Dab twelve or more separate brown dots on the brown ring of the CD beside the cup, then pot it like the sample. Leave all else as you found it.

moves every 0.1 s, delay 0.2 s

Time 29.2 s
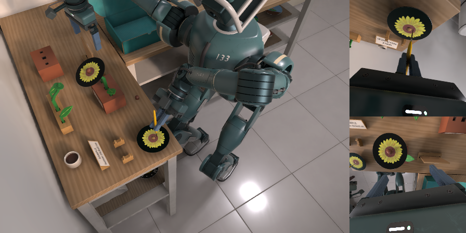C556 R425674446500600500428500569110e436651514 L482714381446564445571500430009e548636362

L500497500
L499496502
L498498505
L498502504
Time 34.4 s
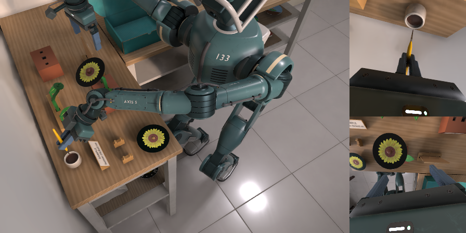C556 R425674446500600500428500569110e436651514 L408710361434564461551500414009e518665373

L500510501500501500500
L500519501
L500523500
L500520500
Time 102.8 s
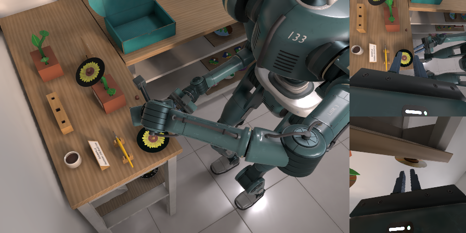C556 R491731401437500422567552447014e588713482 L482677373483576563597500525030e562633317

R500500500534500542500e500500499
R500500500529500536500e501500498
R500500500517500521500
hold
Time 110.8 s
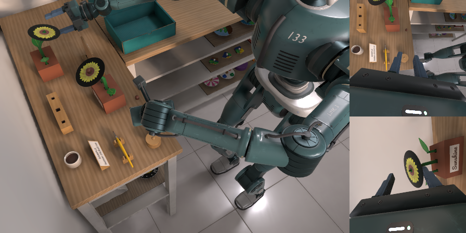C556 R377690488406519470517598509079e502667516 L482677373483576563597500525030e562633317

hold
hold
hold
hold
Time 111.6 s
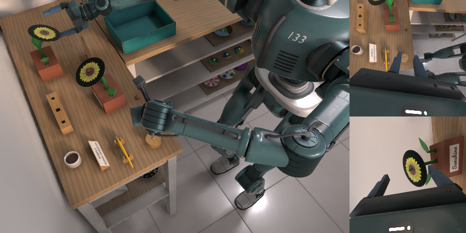C556 R379690488406519470517598509104e503666518 L481677373483576563597500526030e562633317

R529492493510490495460
R530492490512487494460
R530493489513486493467
R530493490514487492500
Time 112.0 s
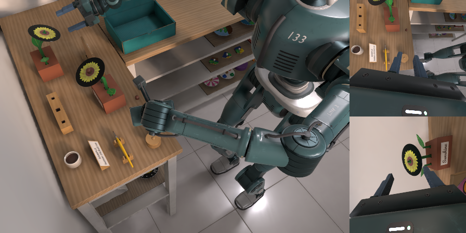C556 R391687488410525465519596519075e510654529 L482677373483576563597500525030e562633317

R529493491514488492500
R530493490514487493500
R531493489513486493500
R531494489513486493500
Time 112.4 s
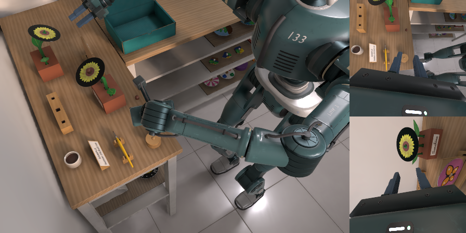C556 R402684484419540456523589539044e515644534 L482677373483576563597500525030e562633317

R531497489513487493500
R532499488513487494500
R534501488513487493500
R535504487513487493500
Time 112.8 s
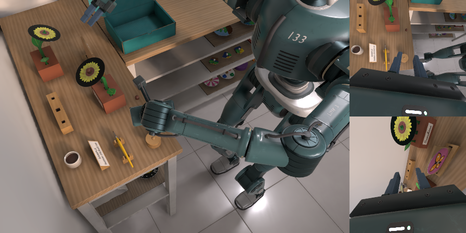C556 R416682480435558451521576562042e520639537 L482677373483576563597500525030e562633317

R536506487514486493500
R537509486514486493500
R538511486513487493500e502502502
R538514486513487493500e500503500
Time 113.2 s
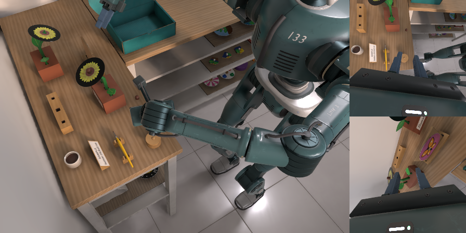C556 R429683475448571452515563576042e523636539 L482677373483576563597500525030e562633317

R539515484513487493500
R541519484513487493500
R542520484513487493500
R542522484513487493500
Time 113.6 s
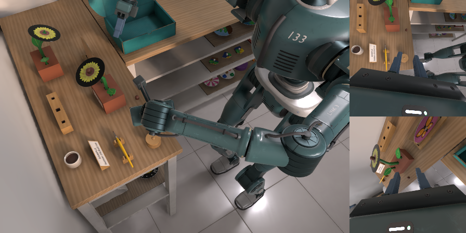C556 R447689469466586461503543590042e523636539 L482677373483576563597500525030e562633317

R543524483513487493500
R543525483513486493500
R543525483514486493500
R543526483514487493500
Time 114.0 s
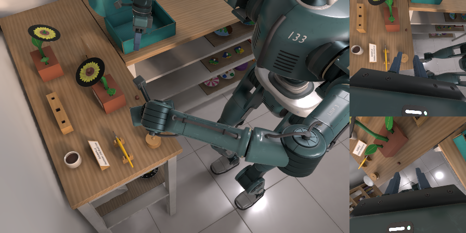C556 R465698462481594473488525596042e520639537 L482677373483576563597500525030e562633317

R542526483513488493500
R540527485512488493500
R530524489509490495500
R520519493506494497500
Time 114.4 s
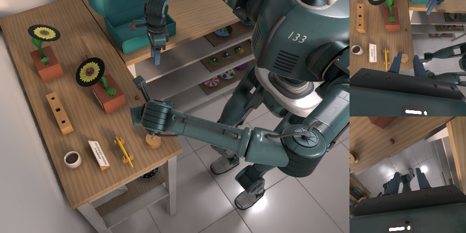C556 R483708455494599490471508596042e512647531 L482677373483576563597500526030e562633317

R510510496503497498500
hold
R500500500
hold
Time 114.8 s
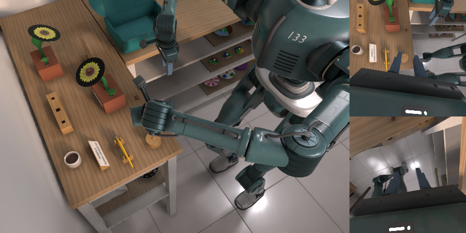C556 R493716452499600500462500592042e507655526 L482677373483576563597500525030e562633317

B501499501
B508495506
B521487517
B535480528
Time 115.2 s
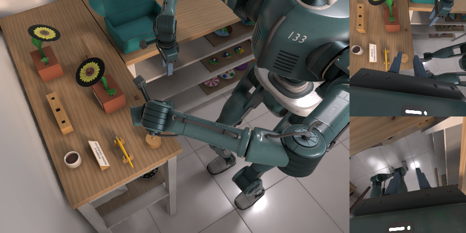C556 R493716452500600500462500592042e506655526 L482677373483576563597500526030e562633317

B544475535
B545474536
B540476532
B529482524
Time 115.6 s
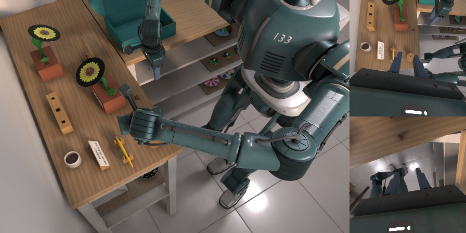C556 R477716444500600499455500590042e485655519 L471677365479576562595500532030e556633314

B515491512
hold
hold
hold
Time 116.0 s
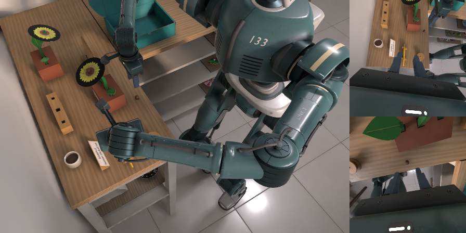C556 R460717435500600500449501586042e464655510 L460677356475576560592500539030e549633312

hold
hold
hold
R500509500
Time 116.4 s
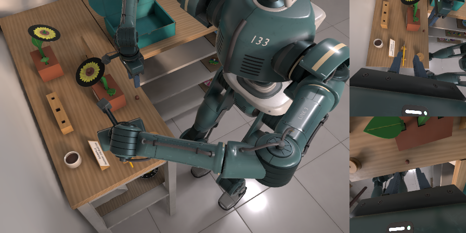C556 R461716435500600500449500586042e465655511 L461677356475576560592500539030e549633312

R500520500
R500530500
R500534500
R500530500
